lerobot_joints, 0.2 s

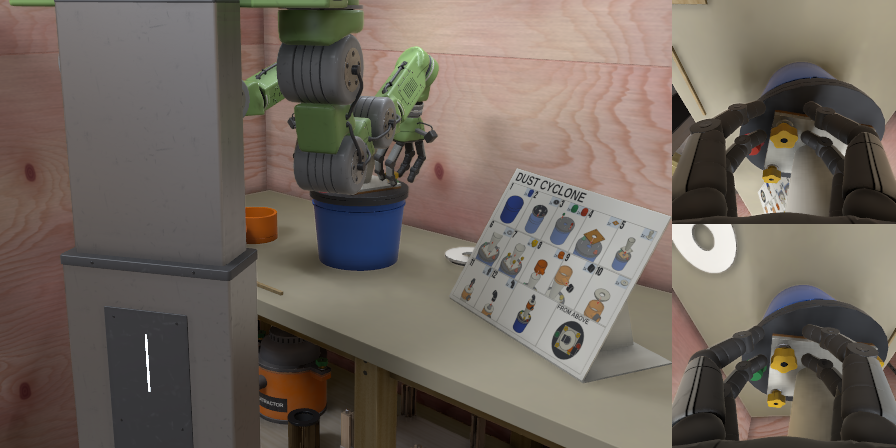R joints 8 14 81 16 61 -134 -101, 610 -223 210, 11 17 -98, -84 54 0, 39, tips 18 -28 147, 18 27 146, -18 28 147, -18 -28 147. L joints -19 47 40 20 66 -139 -136, 620 -39 209, -11 -18 -98, 85 -52 0, 40, tips 18 28 147, 18 -28 147, -18 -28 147, -18 28 147. Torso joints 686. Base. Camera -1178 -579 594, 93 26 -27, 27 -96 0
{"right_j1.pos": 7.7, "right_j2.pos": 14.3, "right_j3.pos": 80.7, "right_j4.pos": 16.5, "right_j5.pos": 61.0, "right_j6.pos": -134.3, "right_j7.pos": -101.5, "right_grip.pos": 31, "right_thumb_x.pos": 18.2, "right_thumb_y.pos": -28.0, "right_thumb_z.pos": 146.8, "right_index_x.pos": 18.4, "right_index_y.pos": 27.5, "right_index_z.pos": 146.4, "right_middle_x.pos": -18.4, "right_middle_y.pos": 27.8, "right_middle_z.pos": 146.9, "right_ring_x.pos": -18.4, "right_ring_y.pos": -27.9, "right_ring_z.pos": 146.6, "left_j1.pos": -18.7, "left_j2.pos": 46.7, "left_j3.pos": 40.2, "left_j4.pos": 19.8, "left_j5.pos": 65.9, "left_j6.pos": -139.3, "left_j7.pos": -135.6, "left_grip.pos": 31, "left_thumb_x.pos": 18.5, "left_thumb_y.pos": 28.0, "left_thumb_z.pos": 146.9, "left_index_x.pos": 18.4, "left_index_y.pos": -27.6, "left_index_z.pos": 146.5, "left_middle_x.pos": -18.4, "left_middle_y.pos": -27.9, "left_middle_z.pos": 146.6, "left_ring_x.pos": -18.4, "left_ring_y.pos": 28.1, "left_ring_z.pos": 146.6, "t1.pos": 686.3, "forward.pos": 0.0, "left.pos": 0.0, "turn_left.pos": 0.0}

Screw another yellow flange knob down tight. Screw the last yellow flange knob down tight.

{"right_j1.pos": 8.4, "right_j2.pos": 25.0, "right_j3.pos": 70.2, "right_j4.pos": 14.3, "right_j5.pos": 67.3, "right_j6.pos": -141.1, "right_j7.pos": -122.7, "right_grip.pos": 34, "right_thumb_x.pos": 18.2, "right_thumb_y.pos": -29.7, "right_thumb_z.pos": 146.8, "right_index_x.pos": 18.4, "right_index_y.pos": 29.4, "right_index_z.pos": 146.4, "right_middle_x.pos": -18.4, "right_middle_y.pos": 29.7, "right_middle_z.pos": 146.8, "right_ring_x.pos": -18.4, "right_ring_y.pos": -29.7, "right_ring_z.pos": 146.6, "left_j1.pos": -18.8, "left_j2.pos": 35.2, "left_j3.pos": 54.1, "left_j4.pos": 20.2, "left_j5.pos": 62.7, "left_j6.pos": -135.5, "left_j7.pos": -113.6, "left_grip.pos": 34, "left_thumb_x.pos": 18.5, "left_thumb_y.pos": 29.7, "left_thumb_z.pos": 146.9, "left_index_x.pos": 18.4, "left_index_y.pos": -29.5, "left_index_z.pos": 146.5, "left_middle_x.pos": -18.4, "left_middle_y.pos": -29.8, "left_middle_z.pos": 146.6, "left_ring_x.pos": -18.4, "left_ring_y.pos": 29.9, "left_ring_z.pos": 146.6, "t1.pos": 686.4, "forward.pos": -0.1, "left.pos": -0.1, "turn_left.pos": 0.0}
